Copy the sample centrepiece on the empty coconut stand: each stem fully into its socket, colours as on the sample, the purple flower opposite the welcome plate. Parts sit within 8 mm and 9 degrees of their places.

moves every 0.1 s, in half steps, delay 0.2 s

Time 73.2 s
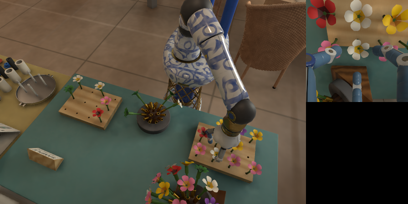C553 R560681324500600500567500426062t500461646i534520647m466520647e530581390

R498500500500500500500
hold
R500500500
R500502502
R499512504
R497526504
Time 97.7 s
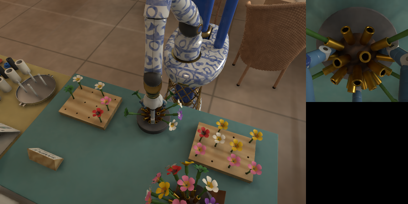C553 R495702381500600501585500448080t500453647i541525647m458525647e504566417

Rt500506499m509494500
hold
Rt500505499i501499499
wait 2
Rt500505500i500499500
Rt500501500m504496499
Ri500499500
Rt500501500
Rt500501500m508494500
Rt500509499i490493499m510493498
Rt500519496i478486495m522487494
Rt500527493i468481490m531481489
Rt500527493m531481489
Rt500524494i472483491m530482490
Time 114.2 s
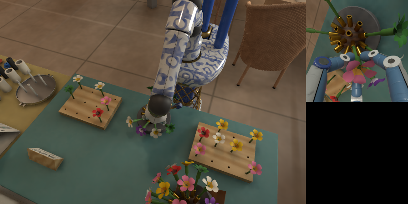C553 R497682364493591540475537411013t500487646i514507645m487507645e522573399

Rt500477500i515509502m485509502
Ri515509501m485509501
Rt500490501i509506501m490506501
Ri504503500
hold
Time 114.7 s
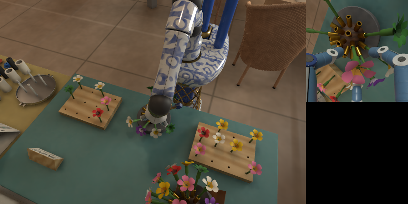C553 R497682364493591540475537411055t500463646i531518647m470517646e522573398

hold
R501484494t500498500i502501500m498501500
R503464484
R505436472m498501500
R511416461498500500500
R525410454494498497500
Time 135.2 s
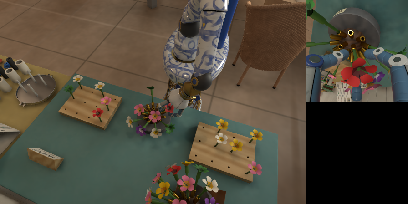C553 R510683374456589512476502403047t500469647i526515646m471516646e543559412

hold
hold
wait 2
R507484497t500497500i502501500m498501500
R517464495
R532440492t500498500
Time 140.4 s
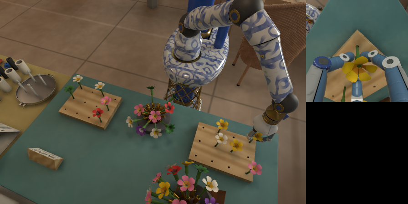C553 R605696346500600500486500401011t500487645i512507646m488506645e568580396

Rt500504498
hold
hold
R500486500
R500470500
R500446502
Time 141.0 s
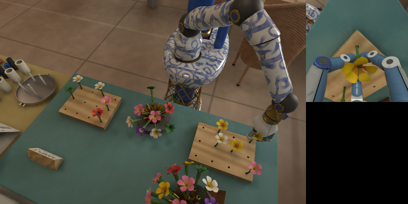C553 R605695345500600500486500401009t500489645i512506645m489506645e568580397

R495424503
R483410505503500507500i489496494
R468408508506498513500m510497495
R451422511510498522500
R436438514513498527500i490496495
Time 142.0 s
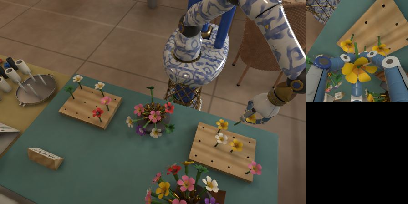C553 R582665351470594513488510401009t500489645i512506645m489506645e564568406

R419516519516498534500
R417524519516500534500
R417530521516500534500
R417536521514498531500i489497495m510498495
R417540521514498531500
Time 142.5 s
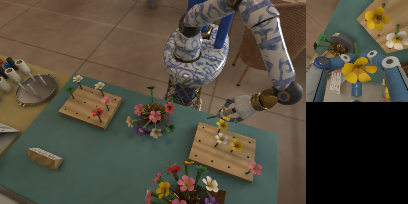C553 R560669357444579525484520403009t500489645i512506645m489506645e566573402

R415546520515498529500
R417550521513498527500m511498495
R420552523512498525500
R426550523508498520500
R446538516506498511500i489497494
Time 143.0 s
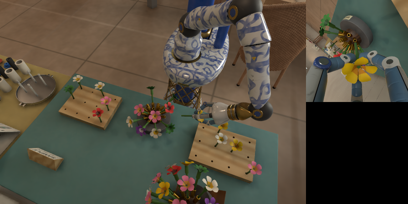C553 R537680363426558533480528406009t500489644i512506645m489506645e567582395

R467524512503500507500
R486512508
hold
hold
hold
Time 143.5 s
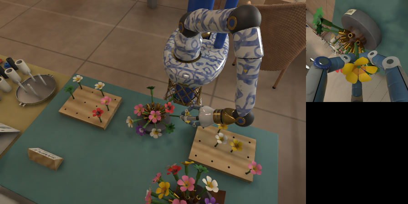C553 R529686366422553534478529407009t500489644i512506645m489506645e567586392

R496500499496496497500i488497494
R494502501494494497500t500503499
R496502501493492497500
R495502503493492495500
R491504504
R487506504i488496494
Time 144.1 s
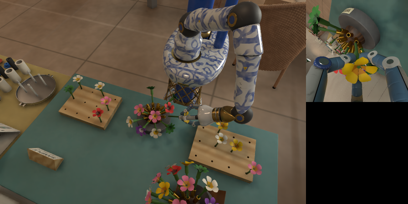C553 R528686366422556529483526405009t500489645i512507645m489506645e567583394

R485508501
R483506503
R483504503m511498495
R483506503
R484510507
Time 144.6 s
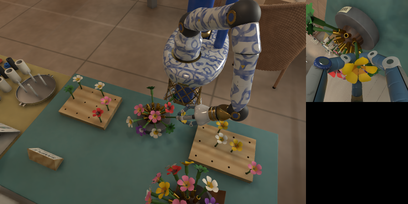C553 R524688367423557527485525404009t500489645i512507645m489506645e566583393

R482514511
R482514511
R484512507
R491506504t500502499
Ri488497494
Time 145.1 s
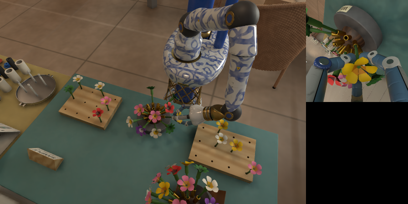C553 R519691369423557527485525404009t500489645i512506645m489506645e565584392

hold
hold
R503508496t500501500i494498498m506499498
R505512495t500499500i500500501m501500500
R505510495i501501500m499501500
Rt500499500i502501500m499501500
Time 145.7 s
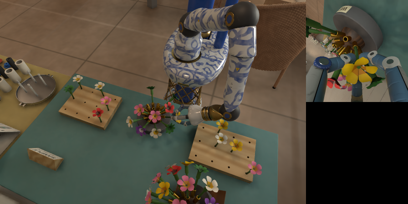C553 R520692369423557527485525404009t500488645i511506645m489506645e565585391

Rt500499499i502501499m499501499
R500500500t500498500i502501500m498501500
Rt500489501i508505501m491505501
Rt500481501i514508501m487508501
Rt500480501i517510501m484510501
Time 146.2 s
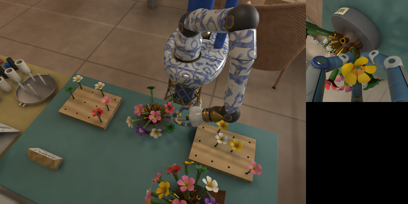C553 R520693369423557527485525404016t500485645i514508645m486508645e566586391

Ri512507501m488507501
hold
hold
hold
hold
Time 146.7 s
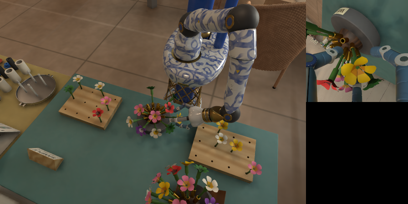C553 R520693369423557527485525404057t500463646i531518646m469518647e566586391

hold
R513490496t500498500i502501500m498501500
R529478489
R550462483498500500500i502501500m498501500
R563450477497502495500
R569442470492504486500
R563440467488504479500
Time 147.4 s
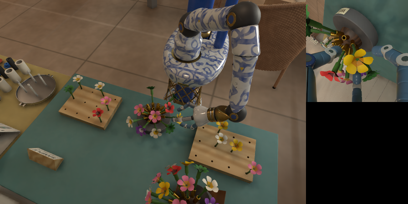C553 R528688366423558526485524404061t500461646i533519646m467519647e567582395

R561444467485506473500
R559450466483508472500
R560456465483508470500
R559460466483506470500
R557466466485508471500
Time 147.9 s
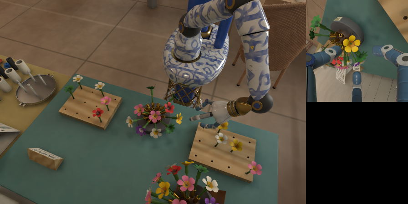C553 R546674356439576521484514402061t500461646i534519646m467519647e563571402

R557474466485508471500
R558480464486508469500
R557486466486508469500
R557494466486510467500
R557502466486510467500
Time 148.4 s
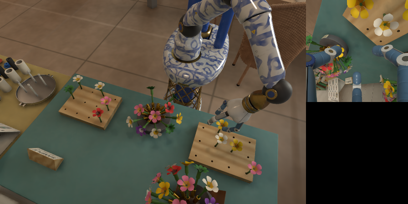C553 R562666347463592513479506402061t500461646i534519646m467519647e559568405

R555516466486510467500
R553532467486508469500
R546552472489508473500
R537566478492506478500
R519558485495504485500
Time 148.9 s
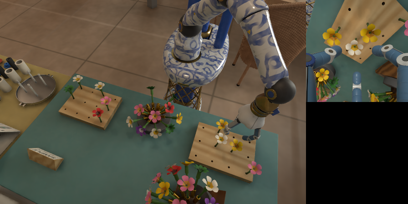C553 R578671337491600503472500404061t500461646i534519646m467519647e556570401

R507540495
R502522500
hold
hold
hold
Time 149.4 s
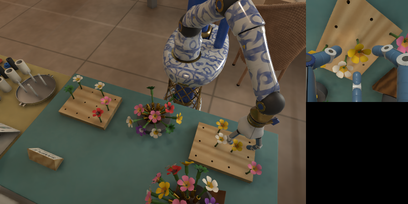C553 R583682335500600500469500405061t500461646i534519646m467519647e556574398

R494514497
R491528494
R493538495
R496540497t500502500i498499500m503499500
R500536500t500508500i493496500m507496500
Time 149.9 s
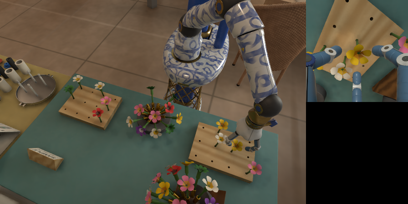C553 R581686334500600500469500405061t500461646i534519646m467519647e556576396

R500530500t500511500i490494500m511494500
R500524500t500511500i490494500m510494500
R500518500t500511500i490494500m511494500
R500510500t500511500i490494500m511494500
R500506502t500512500i490494500m511494500
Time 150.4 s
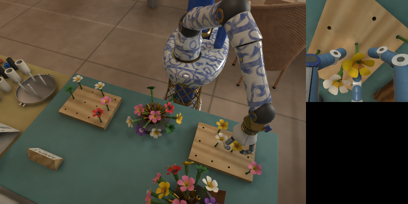C553 R581694334500600500469500405038t500473646i524514647m477513647e557580393

Rt500504500i497498500m502499499
Rt500504498i494497497m506496497
Rt500507497i490495495m510494495
Rt500510496i487493494m513492494
Rm510494495
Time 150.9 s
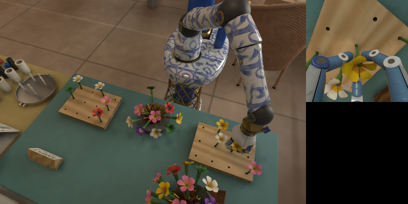C553 R581696334500600500469500405015t500485646i514508646m487507645e557580392

Rt500505498
Rt500502499i493496497m506497497
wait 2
R500488500m506498498
R500470500
R498442502
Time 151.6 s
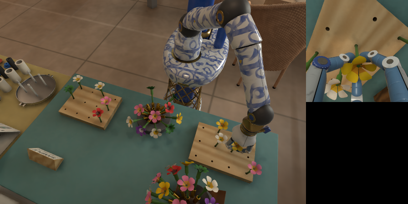C553 R581695334500600500469500405010t500487645i512507645m490506645e557580393

R495420503
R484406509499502496500
R470404517496504491500t500504498i492497496m508497496
R450408525495506485500t500505498i491496495m509497495
R437418531495508483500t500506498i489495495m510496495
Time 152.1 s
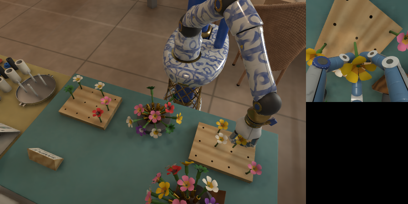C553 R579677335502600498468499405010t500487645i512506645m490506645e552568403

R428428537494510478500
R421438540492512476500
R414448543492512476500
R411458542495510475500
R408466544495510473500
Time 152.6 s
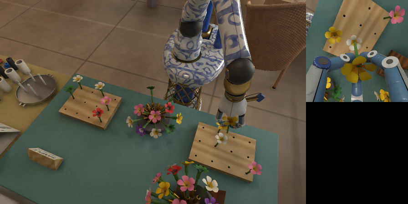C553 R562657344520597490460499409009t500488645i512506645m490506645e537554423

R408472546495512473500
R406478547495512473500
R404484547495510473500
R404490547495510475500
R403492549497510475500
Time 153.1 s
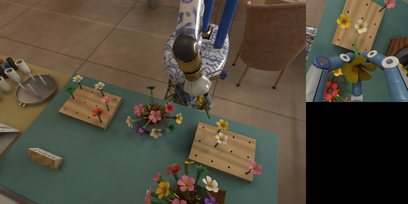C553 R538648356542589481450505413009t500488645i512506645m490506645e529549436

R403498549497508473500
R403504549497508473500
R403510549499508475500
R403514549499506475500
R403518549499506475500
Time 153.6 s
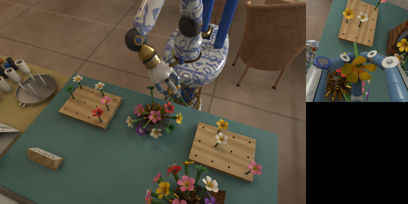C553 R513647369560575472445514418009t500488645i512506645m490506645e517552436

R404522547500506478500e414540490
R406528547500506480500
R407534548499506482500i489496494m510497495
R409540548499504484500
R412544546500502488500
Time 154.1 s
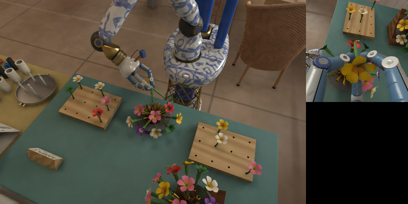C553 R488652382573560467444524421009t500488645i512506645m490506645e494563433

R416552545500502492500
R421558542499502496500
R430570538500500498500
R441580530
R471586515
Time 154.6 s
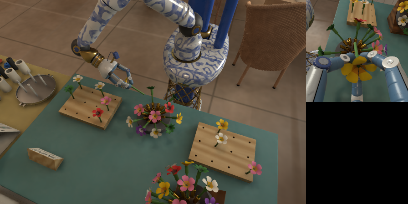C553 R465665394578552465445529422009t500488645i512507645m490506645e474582434

R500584502
R518562493
R520534492
R513514494
hold
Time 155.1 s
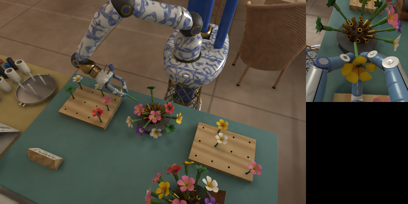C553 R462685396578552465445529421009t500488645i512507645m490506645e468593433

hold
hold
R504500499497506504500
R509502498495512505500
R510502500493514505500
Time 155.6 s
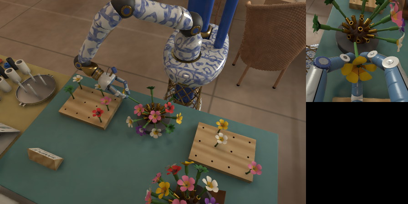C553 R463686396576553464444528422009t500488645i512507645m490506645e468592433

R510502500495514505500
R511504496495508503500
R511506494
R509510494
R509512496
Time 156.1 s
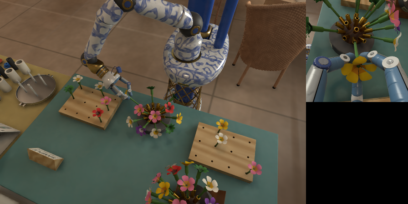C553 R466687395571554455436522426009t500488645i512507645m490506645e469589436

R511512496
R511512494
R516512491
R520512490
R520510492
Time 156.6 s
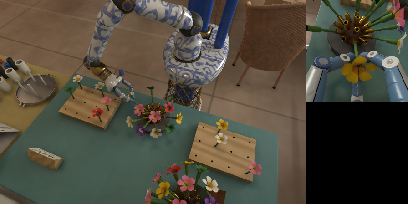C553 R469691393571554455436523426009t500488645i512507645m490506645e469590435

R516510493
R511506496
hold
hold
hold
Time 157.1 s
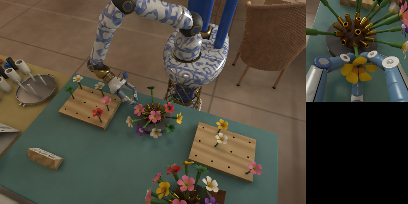C553 R472693392571554455436522426008t500488645i512507645m490506645e469590434

R496506497t500502499i495498498m505499498
R494508497t500499500i499500500m501500500
R494508499i501501500m499500500
R498504500t500499500i501501500m498501500
Rt500498500i501501500m498501500
Rt500498500i501501500m497502500
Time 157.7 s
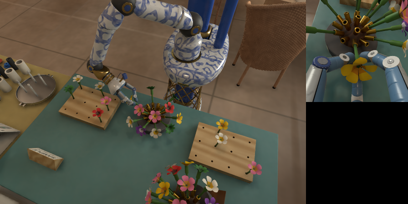C553 R471694392571554455436523426012t500486645i514507645m490506645e469591433

Rt500490501i508505501m491505501
Rt500484501i513508501m486508501
Rt500481501i517510501m483510501
Ri512507500m487507501
Rt500493500i507504500
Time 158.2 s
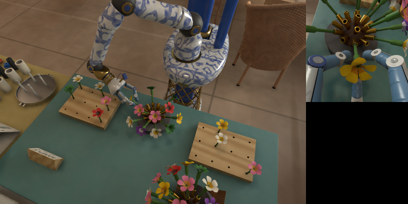C553 R471694392571554455436523426035t500473646i523513646m479512646e469591433

Rm496502500
Rm498501500
hold
hold
R486490508t500498500i502501500m498501500
R472478517
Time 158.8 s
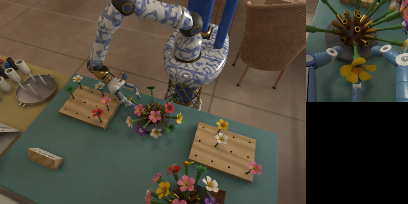C553 R471694392571554455436523426057t500463646i532518646m468518646e469591433

R451460531501500504500t500498500
R433446540502498509500
R425442541505496517500
R422444538508494524500
R422446534510494530500
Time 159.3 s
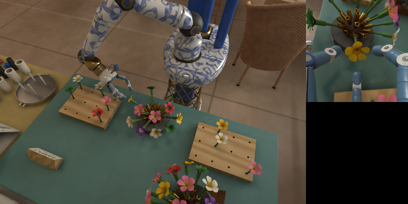C553 R457683400567560457435519426061t500461646i534519646m467519646e470586438

R422450534510492530500
R422456534512492533500
R422462534512490533500
R423466532512490533500e508492491
R421472532514490533500
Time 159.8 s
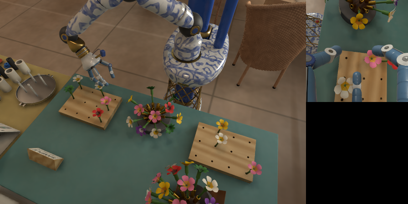C553 R435671410550581468437508423062t500461646i534519646m467519646e474580440

R421480532514490533500
R422486534514488531500
R420494534516488532500
R421502532516488534500
R421514530516488534500
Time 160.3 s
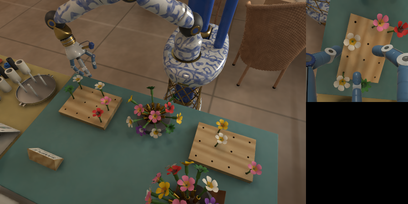C553 R413667419527595483444501417062t500461646i534519646m467519646e473582438

R425530531516490532500
R434550526515490527500
R447564520514492523500
R467558512510496514500
R487544506503498507500
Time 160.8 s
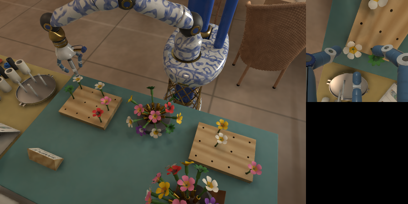C553 R394676427503600498452500412062t500461646i534519646m466519646e469588436

R498524502
R500508500
hold
hold
R506504501
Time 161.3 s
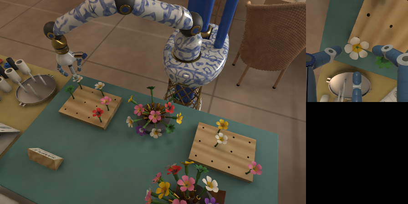C553 R392682428500600500453500412062t500461646i534519646m466519646e468591436

R512510502
R512514502
R510518502
R504528501
R502538500t500503500i498499500m502499500
R500538500t500508500i493496500m507496500
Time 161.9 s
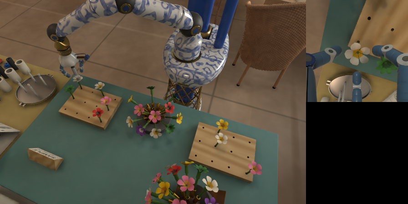C553 R394686429500600500453500412062t500461646i534519646m466519646e468590435

R500532500t500512500i490495500m510494500
R500522500t500512500i490495500m510494500
R500516500t500512500i490495500m510494500
R500512500t500512500i490494500m510494500
R500508500t500512500i490494500m510494500
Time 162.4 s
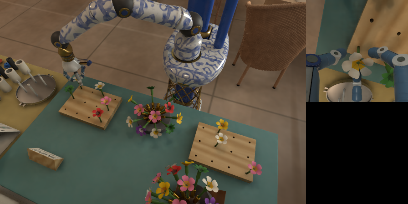C553 R394694429500600500453500412038t500474647i524514646m476514647e467594435

Rt500505500i490494500m509495500
Rt500504500i496497500m505497500
Rt500501499i499499499m501499499
Rt500505498i495498497m506497497
Rt500508496i490495494m511495494
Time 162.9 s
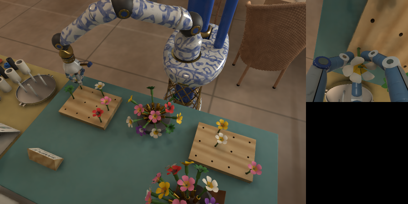C553 R394696429500600500453500412016t500486647i515508647m486508647e466595435

Rt500510496i488494494m513493493
Rt500508496
hold
Rt500504498m512494494
Rm513495494
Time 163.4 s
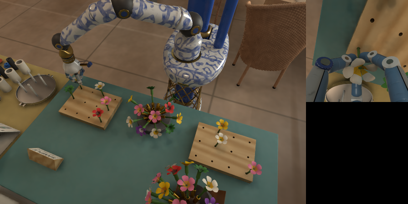C553 R394696428500600499453500412008t500492644i512506645m487506646e466595435

Rt500503499
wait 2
R500486500i490497495
R500470500
R502442500
R506420501
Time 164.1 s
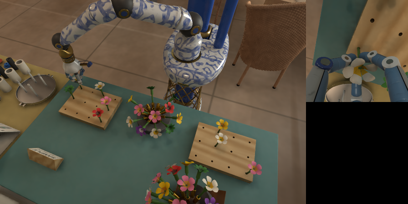C553 R394694428500600499453500412008t500491645i512506645m488506646e467593435

R520406502495500495500i489498496m513497494
R538404503488498490500
R558418503481498484500
R573436502475498481500i489498495
R581456501472498478500m513498494e534452535
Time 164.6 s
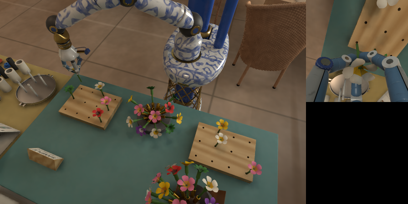C553 R400672429504600493454496411008t500491644i512506645m488505645e475579440

R586472498470498478500t500503499
R590488497468498478500
R590498497468498478500
R591508495470498478500i489499496
R591516491470496478500m514498494
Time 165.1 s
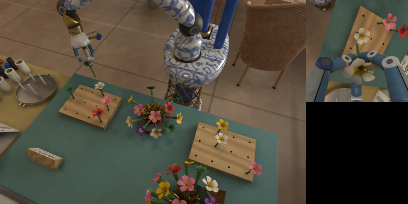C553 R423663427521592468453481414008t500491645i512506645m488506645e483568449

R592524489470496478500t500502499
R592532489470498478500
R590540485470498478500
R590546478471498480500m514498493
R588552474475498483500
